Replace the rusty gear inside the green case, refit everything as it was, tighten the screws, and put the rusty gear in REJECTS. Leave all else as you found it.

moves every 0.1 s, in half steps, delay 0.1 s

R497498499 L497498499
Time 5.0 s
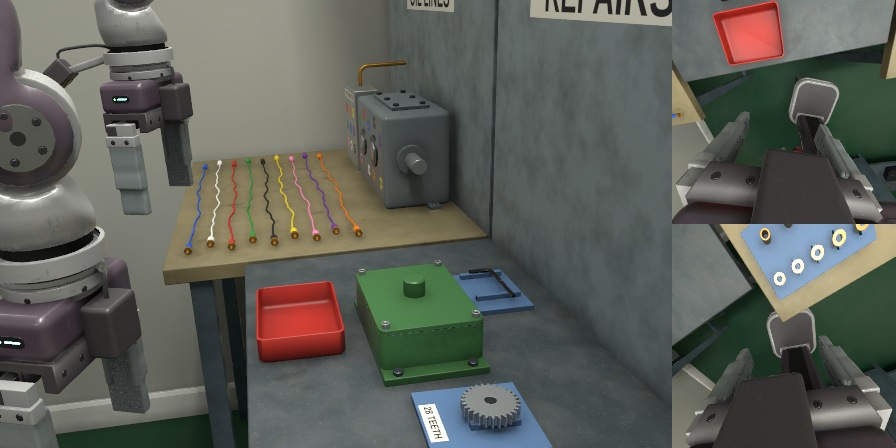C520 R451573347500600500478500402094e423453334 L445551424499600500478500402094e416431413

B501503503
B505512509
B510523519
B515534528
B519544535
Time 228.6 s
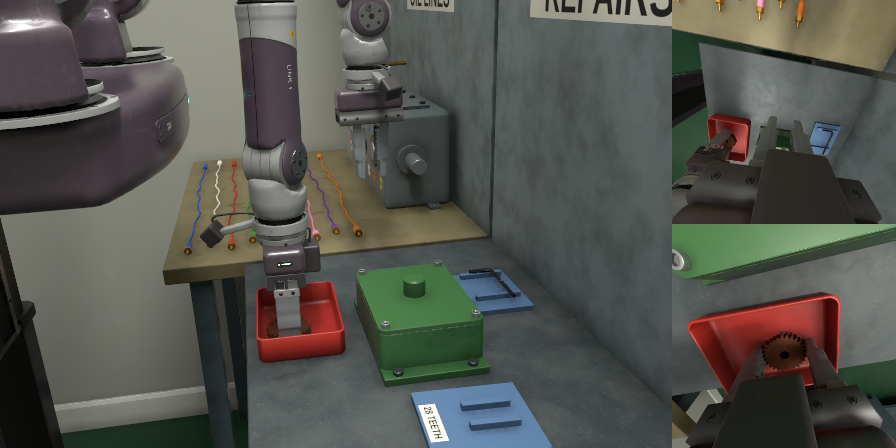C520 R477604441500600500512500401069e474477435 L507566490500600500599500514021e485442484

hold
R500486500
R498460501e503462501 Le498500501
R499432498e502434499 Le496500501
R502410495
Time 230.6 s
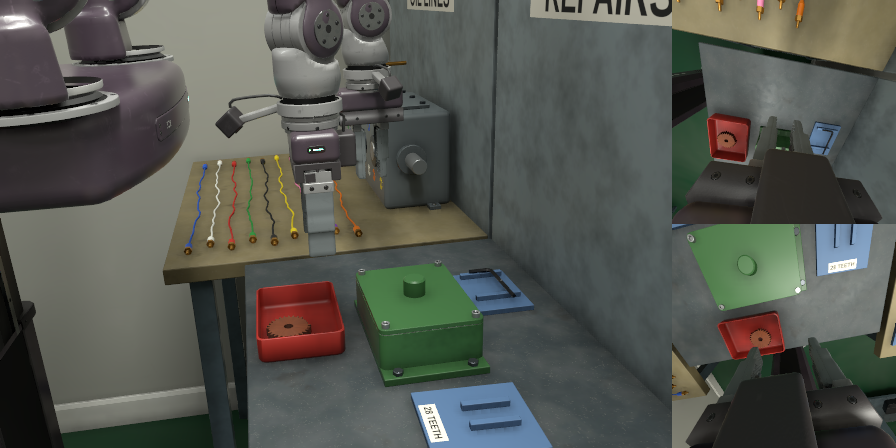C520 R490565424500600500512500401067e479440414 L507566490500600500599500514021e484442484

hold
hold
hold
hold
hold
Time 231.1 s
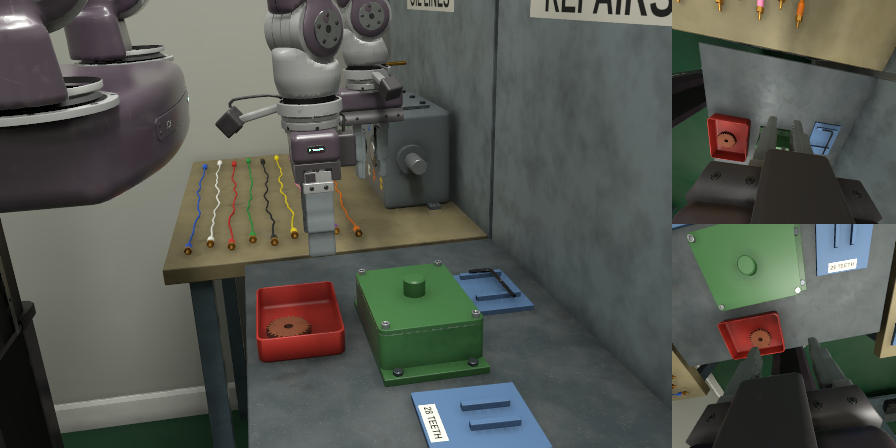C520 R490565424500600500512500401067e479440414 L507566490500600500599500514021e484442484

done
